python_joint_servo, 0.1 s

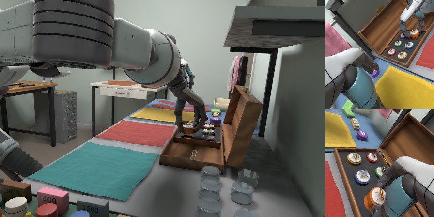R joints 132 38 -102 115 60 -59 59, 723 8 841, 0 0 -100, 88 47 0, 42, tips 21 26 153, 30 90 155, 6 86 154. L joints 102 77 -52 112 95 -69 -6, 678 376 967, 0 0 -100, -77 64 0, 119, tips 22 14 152, 30 -130 154, 6 -130 154. Torso joints 292. Camera 648 -844 1096, -3 98 -22, 100 5 6
right.servo_j([2.298, 0.668, -1.772, 2.007, 1.040, -1.021, 1.033])
right.gripper.move(0.042)
right.move_thumb(0.021, 0.026, 0.153)
right.move_index(0.030, 0.090, 0.155)
right.move_middle(0.006, 0.086, 0.154)
left.servo_j([1.787, 1.343, -0.905, 1.959, 1.655, -1.210, -0.111])
left.gripper.move(0.119)
left.move_thumb(0.022, 0.014, 0.152)
left.move_index(0.030, -0.130, 0.154)
left.move_middle(0.006, -0.130, 0.154)
torso.move(0.292)

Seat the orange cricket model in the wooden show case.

right.servo_j([2.290, 0.668, -1.773, 2.006, 1.032, -1.019, 1.036])
right.gripper.move(0.027)
right.move_thumb(0.022, 0.037, 0.151)
right.move_index(0.030, 0.082, 0.154)
right.move_middle(0.006, 0.083, 0.153)
